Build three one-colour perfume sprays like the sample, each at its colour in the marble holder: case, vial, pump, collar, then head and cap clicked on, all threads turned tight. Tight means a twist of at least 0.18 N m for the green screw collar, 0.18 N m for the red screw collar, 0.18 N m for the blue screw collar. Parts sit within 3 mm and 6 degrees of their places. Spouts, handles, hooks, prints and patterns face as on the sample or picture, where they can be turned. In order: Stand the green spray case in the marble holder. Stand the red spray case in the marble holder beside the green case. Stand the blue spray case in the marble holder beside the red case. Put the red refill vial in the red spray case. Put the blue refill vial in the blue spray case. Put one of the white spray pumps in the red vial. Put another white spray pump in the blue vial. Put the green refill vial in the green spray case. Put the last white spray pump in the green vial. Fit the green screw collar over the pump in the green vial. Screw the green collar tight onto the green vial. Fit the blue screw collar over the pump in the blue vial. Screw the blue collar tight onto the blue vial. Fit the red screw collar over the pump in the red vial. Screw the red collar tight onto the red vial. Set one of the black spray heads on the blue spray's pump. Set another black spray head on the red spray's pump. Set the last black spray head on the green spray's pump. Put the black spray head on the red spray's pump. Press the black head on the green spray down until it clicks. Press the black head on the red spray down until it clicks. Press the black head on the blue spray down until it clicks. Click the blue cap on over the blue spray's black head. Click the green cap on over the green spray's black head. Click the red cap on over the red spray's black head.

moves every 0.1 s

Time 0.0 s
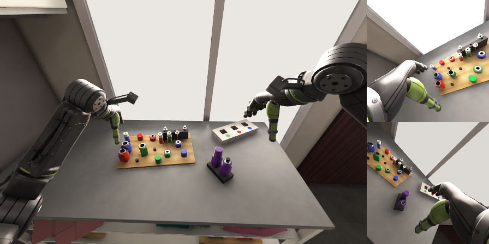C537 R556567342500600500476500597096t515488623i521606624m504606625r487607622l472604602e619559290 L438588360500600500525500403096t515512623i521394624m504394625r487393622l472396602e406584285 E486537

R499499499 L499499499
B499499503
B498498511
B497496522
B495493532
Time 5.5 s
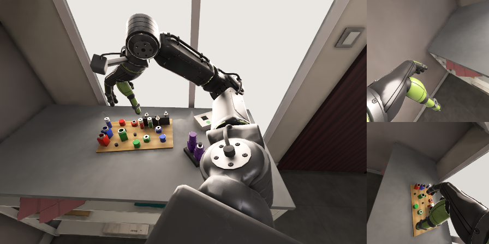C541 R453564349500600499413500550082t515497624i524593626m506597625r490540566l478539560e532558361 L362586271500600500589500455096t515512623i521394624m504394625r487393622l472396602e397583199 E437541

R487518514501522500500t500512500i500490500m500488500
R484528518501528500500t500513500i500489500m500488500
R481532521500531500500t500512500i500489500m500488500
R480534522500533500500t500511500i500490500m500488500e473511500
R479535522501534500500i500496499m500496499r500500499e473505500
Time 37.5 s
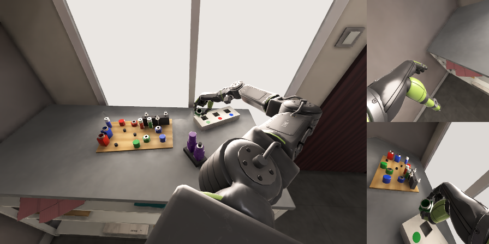C541 R520618413461592498419467549017t515524625i516569626m506544566r490541559l478541554e579566334 L362586271500600500589500455096t515512623i521394624m504394625r487393622l472396602e397582198 E437541

R511497508481517505500e496501504
R511497507481517504500e497499503
R511497506481518504500e498500503
R511497507481517505500e496499504
R511497507481517505500e495497507
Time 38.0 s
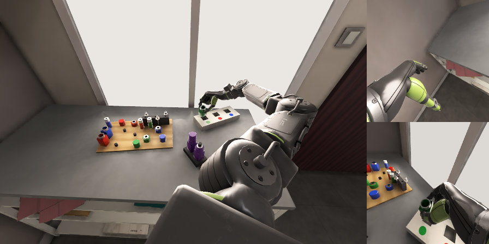C541 R525617417451585481440483578017t515524625i516569626m506544566r490541559l478541554e577566336 L362586271500600500589500455096t515512623i521394624m504394625r487393622l472396602e397582198 E437541

R510499506482516504500e495501506
R509502504485513503500e496502503
R506508502490509502500e495505505
R503512501495505501500e495508503
R501507500
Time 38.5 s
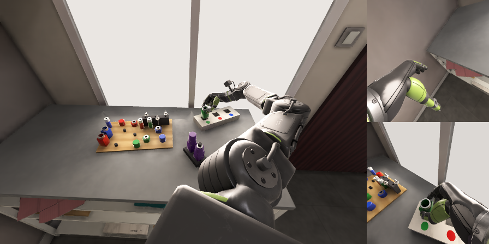C541 R529620419441576473459501591017t515524625i516569626m506544566r490541559l478541554e575568338 L362586271500600500589500455096t515512623i521394624m504394625r487393622l472396602e397582198 E437541

hold
hold
R500498498500500500500
hold
hold
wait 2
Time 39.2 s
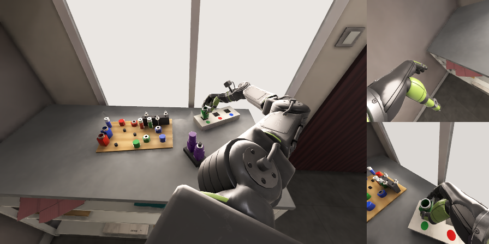C541 R529621419441576473459501591017t515524625i516569626m506544566r490541559l478541554e575568338 L362586271500600500589500455096t515512623i521394624m504394625r487393622l472396602e397582198 E437541

R501499499500500502500
R501500499500500503500
R501500499499500503500e496509501
R501501499499500503500e495511501
R501502499e496509500
